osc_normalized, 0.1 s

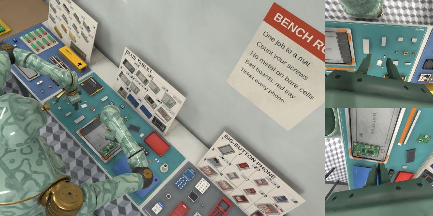R 437 -88 91, 7 -15 -99, 91 41 1, 11. L 406 210 85, 0 0 -100, 18 98 0, 43. Base. Camera 57 -499 1282, 48 27 -84, 68 -72 15

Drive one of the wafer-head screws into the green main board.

[-0.014, 0.010, -0.021, -0.005, 0.002, 0.016, 1.00, 0.000, 0.000, 0.000, 0.000, 0.000, 0.000, 0.22, 0.000, 0.000, 0.000]
